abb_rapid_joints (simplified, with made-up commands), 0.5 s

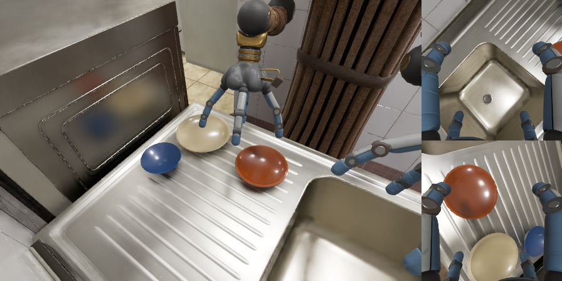R joints -15 -13 -9 124 2 -83 79, 502 -30 129, 40 24 -89, 55 -84 2, 195, tips 0 -110 179, 110 0 179, 0 110 179, -110 0 179. L joints 13 -1 13 127 24 -102 81, 574 356 242, 50 -20 -84, 5 -96 26, 195, tips 0 110 179, 110 0 179, 0 -110 179, -110 0 179. Torso joints 581. Camera 890 275 593, -46 -51 -73, -72 70 -4
T_ROB_R: MoveAbsJ [-14.6,-13.3,-8.5,124.0,2.0,-83.3,79.1], v10, fine, tool0;
T_ROB_R: g_MoveTo 195.4;
T_ROB_R: Set_thumb [0.0,-109.9,178.7];
T_ROB_R: Set_index [109.6,0.0,179.0];
T_ROB_R: Set_middle [-0.2,109.7,179.2];
T_ROB_R: Set_ring [-109.7,-0.1,179.0];
T_ROB_L: MoveAbsJ [13.3,-0.9,12.6,127.4,24.4,-102.2,81.2], v10, fine, tool0;
T_ROB_L: g_MoveTo 195.4;
T_ROB_L: Set_thumb [0.0,109.8,178.8];
T_ROB_L: Set_index [109.9,0.0,178.8];
T_ROB_L: Set_middle [0.0,-109.8,178.8];
T_ROB_L: Set_ring [-109.8,0.0,178.8];
Set_torso [580.8];

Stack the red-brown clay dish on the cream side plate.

T_ROB_R: MoveAbsJ [-18.1,-6.9,-15.7,117.3,-0.9,-86.9,89.8], v200, fine, tool0;
T_ROB_R: Set_thumb [0.0,-109.9,178.8];
T_ROB_R: Set_index [109.6,0.1,179.0];
T_ROB_R: Set_middle [-0.2,109.1,179.4];
T_ROB_R: Set_ring [-109.6,0.0,179.1];
T_ROB_L: MoveAbsJ [13.3,-0.9,12.6,127.5,24.4,-102.3,81.2], v10, fine, tool0;
